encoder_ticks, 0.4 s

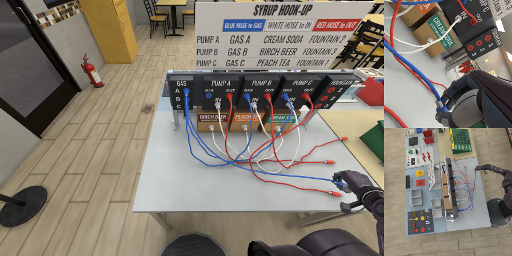R joints -38 31 56 102 54 -43 -27, 249 -588 115, 17 -33 -93, 93 -26 27, 10, tips 14 27 104, 20 50 105, 5 49 106, -8 34 48, -18 35 43. Torso joints 724. Base. Head -9 49. Camera 125 -15 663, 65 -10 -75, -15 -99 0
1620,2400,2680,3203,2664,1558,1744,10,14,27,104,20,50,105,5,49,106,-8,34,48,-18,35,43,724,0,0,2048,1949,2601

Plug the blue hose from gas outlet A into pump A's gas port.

1570,2521,2826,3181,3047,1466,1580,0,15,44,98,19,43,103,4,38,100,-8,34,48,-18,35,43,724,0,0,2048,1949,2600
